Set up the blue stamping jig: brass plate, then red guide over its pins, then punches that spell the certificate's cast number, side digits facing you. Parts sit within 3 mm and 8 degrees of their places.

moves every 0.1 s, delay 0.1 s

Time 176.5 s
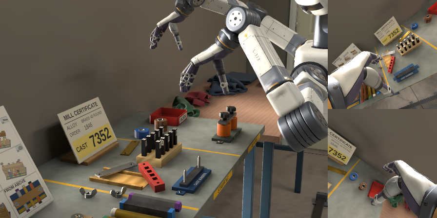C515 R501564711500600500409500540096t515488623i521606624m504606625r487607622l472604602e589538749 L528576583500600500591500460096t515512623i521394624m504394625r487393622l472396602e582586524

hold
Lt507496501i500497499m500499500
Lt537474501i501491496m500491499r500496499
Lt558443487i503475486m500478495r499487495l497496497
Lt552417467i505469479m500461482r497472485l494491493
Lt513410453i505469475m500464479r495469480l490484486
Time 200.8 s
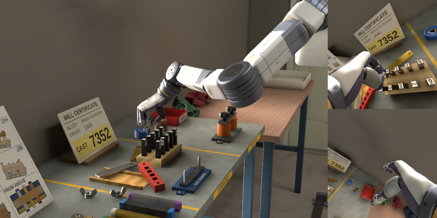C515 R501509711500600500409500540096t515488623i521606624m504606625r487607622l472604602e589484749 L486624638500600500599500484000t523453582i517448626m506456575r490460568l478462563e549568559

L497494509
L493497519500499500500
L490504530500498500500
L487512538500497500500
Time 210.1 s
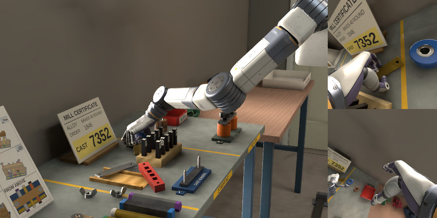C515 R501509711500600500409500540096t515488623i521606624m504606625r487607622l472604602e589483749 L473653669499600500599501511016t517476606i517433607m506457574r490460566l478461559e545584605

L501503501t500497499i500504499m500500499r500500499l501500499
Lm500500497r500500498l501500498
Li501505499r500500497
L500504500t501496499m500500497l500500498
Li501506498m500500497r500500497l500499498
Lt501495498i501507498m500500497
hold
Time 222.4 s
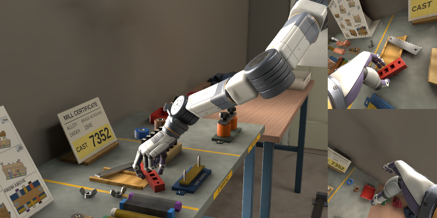C515 R501509711500600500409500540096t515488623i521606624m504606625r487607622l472604602e589484749 L488643590498599510593498537042t515482624i524425625m506425625r490460566l479461560e563557539

hold
hold
Lt500495500i500504500m500505500
hold
Lt500495500i500505500m500505500
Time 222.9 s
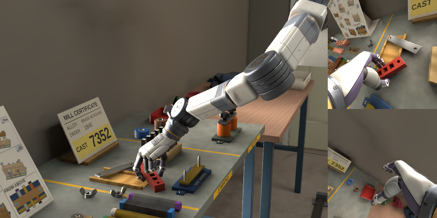C515 R501509711500600500409500540096t515488623i521606624m504606625r487607622l472604602e589484749 L488644590498599510593498537038t515480624i524426625m506427625r490460566l479461560e563558540

Lt500496500i500504500m500505500
Lt500496500i500504500m500505500
Li500504500m500502500
Lt499501500i500502500m500499500
Lt501486497i499506499m500507498r500500499l500500499
Lt502472490i498513496m499514494r500500497l500500497
Lt504461484i497518494m499520492l501500497
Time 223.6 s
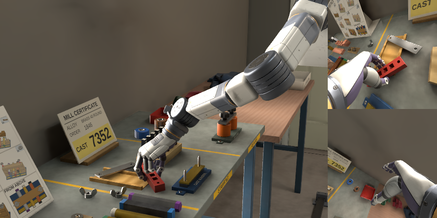C515 R501509711500600500409500540096t515488623i521606624m504606625r487607622l472604602e589484749 L488644590498599510593498537029t515476624i524432625m506431626r490460566l479461559e563558540

L500497500i497518494r500500497
L500490500i498519493m499520491r500500497l501499498
L504482500499504501500l501500498
L509475501498510502500r500500497l500500498
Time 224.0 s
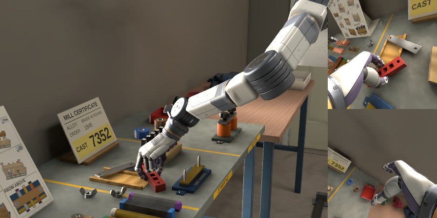C515 R501509711500600500409500540096t515488623i521606624m504606625r487607622l472604602e589484748 L488643590498599510593498536026t515473624i524432625m506433625r490460562l479460556e563556539

L517474502498516502500i497518494r500500497l500500498
L522475502498518503500
L526479502498519503500t505462483m500519492r500499497l500499498
L527483503497519503500
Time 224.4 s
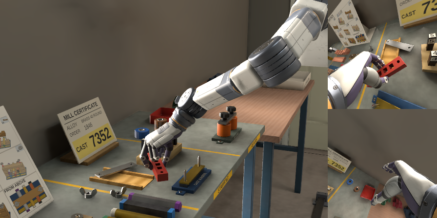C515 R501509711500600500409500540096t515488623i521606624m504606625r487607622l472604602e589484749 L495634591496600508599503516026t515474624i523433625m505433625r490460559l479460553e566543532

L528486503497519502500
L528487503498519502500t504463484i499519494r499499499l500499499
L528488503498519502500
L529489503498519502500
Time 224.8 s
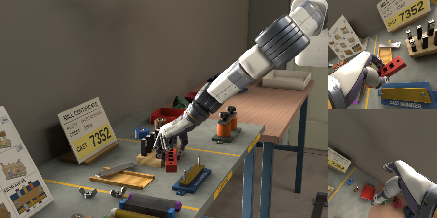C515 R501509711500600500409500540096t515488623i521606624m504606625r487607622l472604602e589484749 L505629592495600505599506492026t516473624i523432625m506433625r490459557l479459552e568534530

L529491503497519502500t503463484r500499499l500499499
L529494503498517502500
L523499503499513502500
L514504501
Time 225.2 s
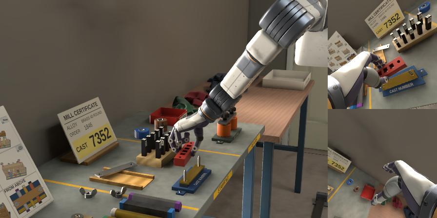C515 R501509711500600500409500540096t515488623i521606624m504606625r487607622l472604602e589484749 L516626593492600503594508466026t515474624i524433625m507433625r490458556l478458551e569523529

L506506500500502500500
hold
hold
hold
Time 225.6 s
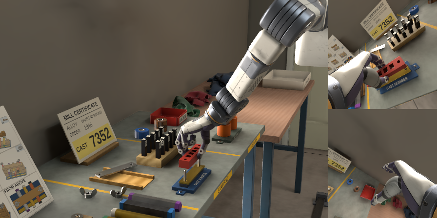C515 R501509711500600500409500540096t515488623i521606624m504606625r487607622l472604602e589484749 L520629593492600504592509461026t515474624i524433625m507433625r490458556l478458551e569523529

hold
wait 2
L500500500499500500500
L500502501
L501503501
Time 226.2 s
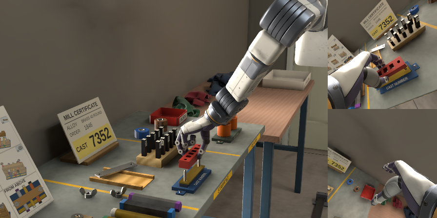C515 R501509711500600500409500540096t515488623i521606624m504606625r487607622l472604602e589484749 L520629593492600503592508461026t515474624i524433625m507433625r490458556l478458551e569524529

L501502501
L501503500
L500503500
L500504500
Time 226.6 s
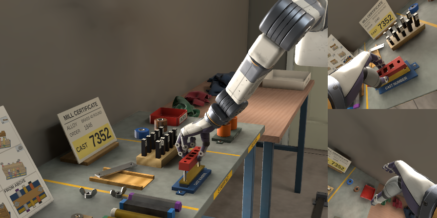C515 R501509711500600500409500540096t515488623i521606624m504606625r487607622l472604602e589484749 L520631593492600503592508461026t515474624i524433625m507433625r490458556l478458551e569526529

L500504500
L501504500
L501504500
L501504500
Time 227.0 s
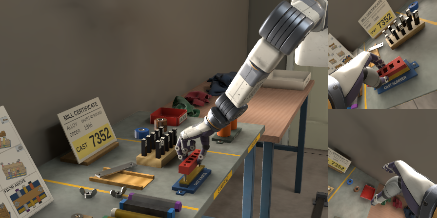C515 R501509711500600500409500540096t515488623i521606624m504606625r487607622l472604602e589484749 L520633593492600503592508461026t515474624i524433625m507433625r490458556l478458551e569528529

L501504500
L500503500
L500503501
L501504501
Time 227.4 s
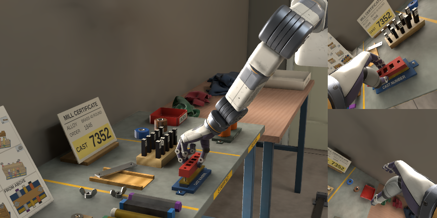C515 R501509711500600500409500540096t515488623i521606624m504606625r487607622l472604602e589484749 L520636593492600503592508461026t515474624i524433625m507433625r490458556l478458551e569530529

L501504500
L501504500
L500503500
L500504500
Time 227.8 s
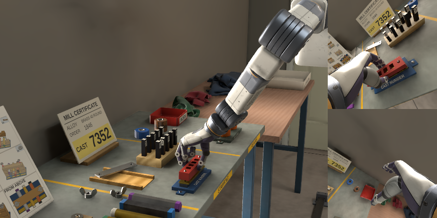C515 R501509711500600500409500540096t515488623i521606624m504606625r487607622l472604602e589484749 L520639593492600503592508461026t515474624i524433625m507433625r490458556l478458551e569533529

L500503500
L501501501
hold
hold
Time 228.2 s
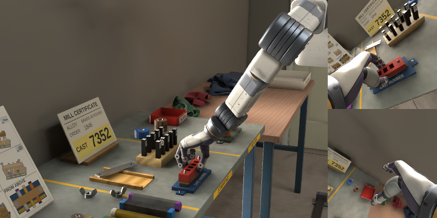C515 R501509711500600500409500540096t515488623i521606624m504606625r487607622l472604602e589484749 L520640593492600503592508461026t515473624i524433625m507433625r490458556l478458551e569534529

L500500500t505463484r500499500
hold
L500498500
hold
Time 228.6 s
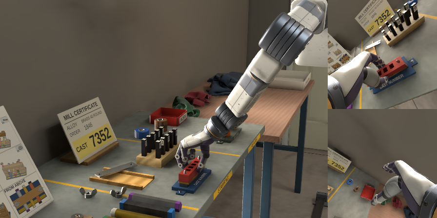C515 R501509711500600500409500540096t515488623i521606624m504606625r487607622l472604602e589484749 L520640593492600503592508461026t515473624i524433625m507433625r490457556l478458551e569534529

hold
hold
hold
hold
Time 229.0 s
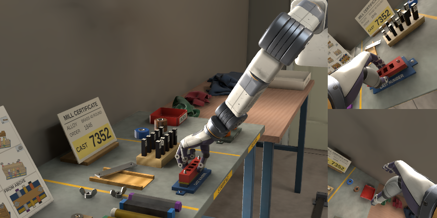C515 R501509711500600500409500540096t515488623i521606624m504606625r487607622l472604602e589484749 L520640593492600503592508461026t516473624i524433625m507433625r490457556l478458551e569534529

L500498500
hold
L500500500t503473490i498513496m499514494
Lt501492498i499504499m500504499
Lt500501500i500499500m500499500
Lt500503500i500497500m500497500
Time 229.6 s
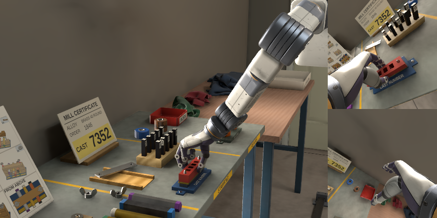C515 R501509711500600500409500540096t515488623i521606624m504606625r487607622l472604602e589484749 L520640593492600503592508461027t516475624i524432625m506432626r490457556l478458551e569534529

Lt500506500i500495500m500495500
Lt500509500i500490500m500491500r500500503l500500503
Lt500506500i500494500m500494500r500501504l501502505
Lt500502500i500498500m500497500r500502507l501503506
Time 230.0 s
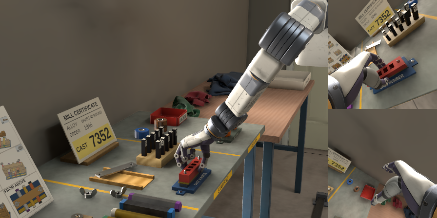C515 R501509711500600500409500540096t515488623i521606624m504606625r487607622l472604602e589484749 L520640593492600503592508461042t515482624i524425625m507425626r490457557l478458552e569534529

Lr500501504l500502503
L501498500m500501500r500500503l500500502
L500495500r500500502l500500502
L500487500
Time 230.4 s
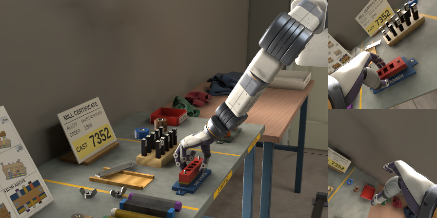C515 R501509711500600500409500540096t515488623i521606624m504606625r487607622l472604602e589484749 L520639593492600503592508461043t515482624i524425625m507424626r490459563l478460557e569534529

L500480501r500500502
L500480500499501500500r500501502l500500501
L500486500
L500493500
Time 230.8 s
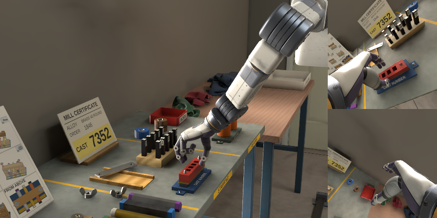C515 R501509711500600500409500540096t515488623i521606624m504606625r487607622l472604602e589484749 L520633593492600502591508460042t515482624i524425625m507425626r490459565l478460559e569528529

hold
hold
Ll501501501
Lt499501500i499498500m500501499
Lt500508501i498490502m499513493
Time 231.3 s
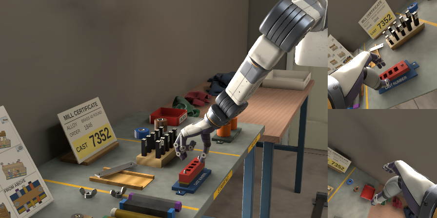C515 R501509711500600500409500540096t515488623i521606624m504606625r487607622l472604602e589484749 L520631593492600502591508460042t515482624i524425625m507425626r490460566l479461560e569526529

Lt499519501i495479501m498526477
Lt500525499i495475499m499530458
Lt500523498i494480497m502519460
Li495489497m501507476
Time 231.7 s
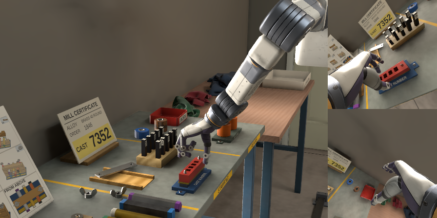C515 R501509711500600500409500540096t515488623i521606624m504606625r487607622l472604602e589484749 L520631593492600502591508460055t515498625i520405627m505450603r490460566l479461560e569526529

Lm500502491
Lm500500495
Lt500498501i500501501
L500500502t500483502i500511502m500499497
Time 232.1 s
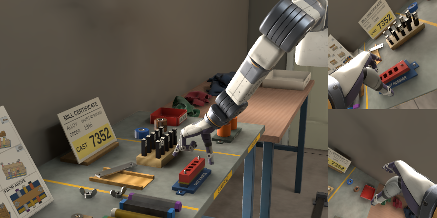C515 R501509711500600500409500540096t515488623i521606624m504606625r487607622l472604602e589484749 L520631593492600502591508460071t515512623i515394624m506457576r490460566l479461560e569526529

L499499504t500484501
L497498509t500487501i500515501
L495496514i500512500
L494495521t500496499i500510500
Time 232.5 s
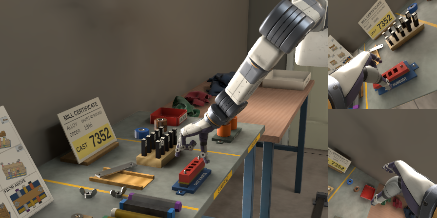C515 R501509711500600500409500540096t515488623i521606624m504606625r487607622l472604602e589484749 L519631596492600502591508460048t515496627i515409626m506457574r490460566l479461560e569529529

L493494526500500499500t500500498i500511500
L492494531t500495499i500511500
L490493533500500499500t500491500i500511500
L490493534500500499500t500490500i500512500
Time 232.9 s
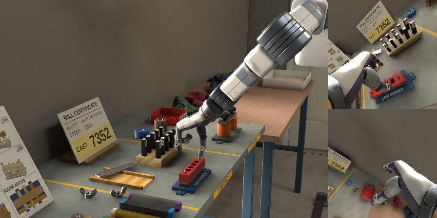C515 R501509711500600500409500540096t515488623i521606624m504606625r487607622l472604602e589484749 L517629605493600502591507460040t515494625i515421626m506457574r490460566l479461560e568535530

L490493533499500498500t500490500i500512500
L491493533t500491500i500506500
L490493533t500490500i500505500
L490493534500499499500t500489500
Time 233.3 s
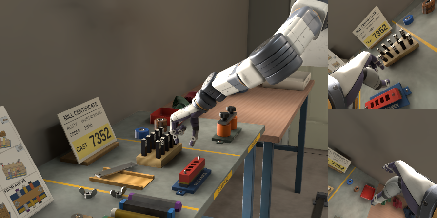C515 R501509711500600500409500540096t515488623i521606624m504606625r487607622l472604602e589484748 L513625620495600501592505460020t515481625i515434626m506457574r490460566l479461560e564551537

L490493534t501495499i501508498m500500499l500500499
L490492534500500498500t502484495i503518494m500500497r500500497l500500498
L490493533t500497500i500499500m500499500r499500500l500499500
L490494533499500499500m500500501r500500501
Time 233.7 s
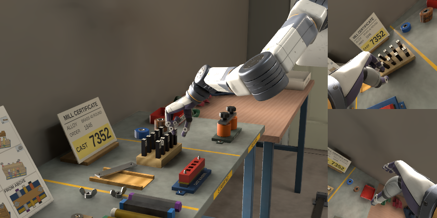C515 R501509711500600500409500540096t515488623i521606624m504606625r487607622l472604602e589484748 L509623634498600501592503460001t516468623i517446623m506457573r490460565l479461559e558562546

L491496533499500499500l500500501e483519529
L492497530i499496501
L493499525500500499500
L495503518
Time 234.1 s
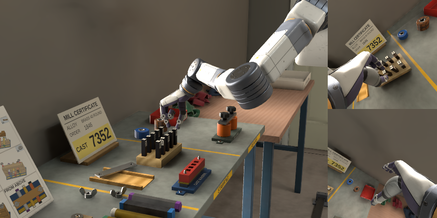C515 R501509711500600500409500540096t515488623i521606624m504606625r487607622l472604602e589484749 L505621646499600500592501460009t515470625i516436626m506456574r490460566l479461560e552569557

L497507511
L499508505
L500508502
L500505501
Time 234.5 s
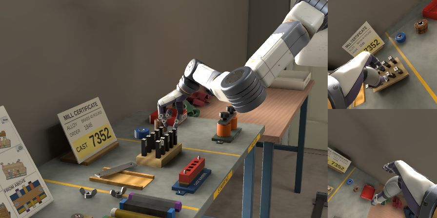C515 R501509711500600500409500540096t515488623i521606624m504606625r487607622l472604602e589484749 L504623651500600500592500460009t515470625i516436626m506457574r490460566l479461560e551572560

L500503500
hold
hold
hold
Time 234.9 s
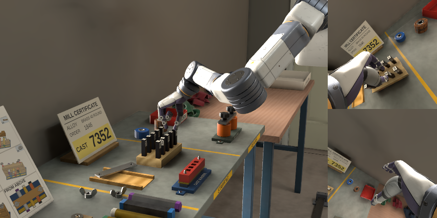C515 R501509711500600500409500540096t515488623i521606624m504606625r487607622l472604602e589484749 L504625651499600500592501460009t515470625i516436626m506457574r490460566l479461560e551572561

L499504499
L499509499
L500514500
L500514501500499500500
L500512500
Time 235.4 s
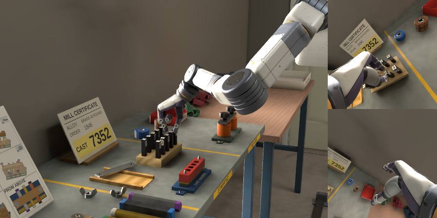C515 R501509711500600500409500540096t515488623i521606624m504606625r487607622l472604602e589484749 L504628651500600500592500460009t515470625i516436626m506457574r490460566l479461560e552574561

L500508500
L500505500
L500502500
hold
